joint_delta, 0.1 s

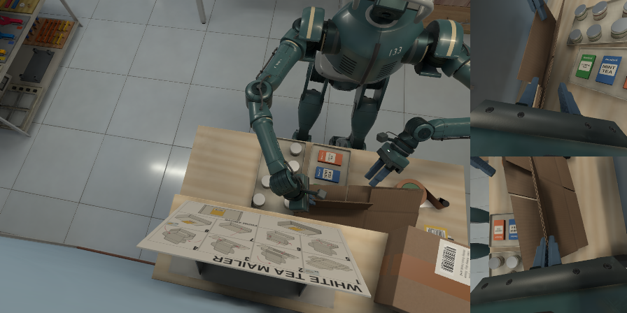R joints 94 25 -89 51 -60 83 -71, 606 -118 210, -5 50 -86, 99 11 2, 3. L joints 91 47 -90 124 -131 55 -4, 499 64 218, 66 -43 -62, -71 -10 -70, 40. Torso joints 350. Base. Camera 869 -247 1228, -34 -14 -93, -20 98 -7

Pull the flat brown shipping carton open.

R501497501494505513502498 L487469483460474478500492 T499 B500500500
